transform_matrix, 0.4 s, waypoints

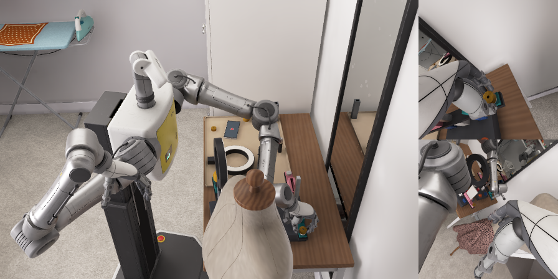R 129 -428 570, -3 -23 -97, 76 63 -17, 104, tips 9 -10 133, 25 112 135, 7 113 135, -11 113 131. L 662 -118 153, -2 -2 -100, -91 -41 3, 30, tips 15 -31 135, 26 -74 135, 7 -80 135, -11 -43 69. Base. Camera 588 -1190 1515, -19 73 -65, 98 22 -4
right matrix: -0.654 0.756 -0.035 0.129 0.742 0.632 -0.225 -0.428 -0.148 -0.173 -0.974 0.570; gripper: 0.104; thumb: 0.009 -0.010 0.133; index: 0.025 0.112 0.135; middle: 0.007 0.113 0.135; ring: -0.011 0.113 0.131
left matrix: 0.407 -0.913 -0.024 0.662 -0.913 -0.407 -0.021 -0.118 0.009 0.031 -0.999 0.153; gripper: 0.030; thumb: 0.015 -0.031 0.135; index: 0.026 -0.074 0.135; middle: 0.007 -0.080 0.135; ring: -0.011 -0.043 0.069
base: 0.000 0.000 0.000

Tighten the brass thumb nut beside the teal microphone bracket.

left matrix: 0.389 -0.921 -0.027 0.661 -0.921 -0.389 -0.012 -0.118 0.001 0.029 -1.000 0.153; gripper: 0.024; thumb: 0.016 -0.036 0.134; index: 0.026 -0.074 0.136; middle: 0.006 -0.080 0.135; ring: -0.011 -0.043 0.071
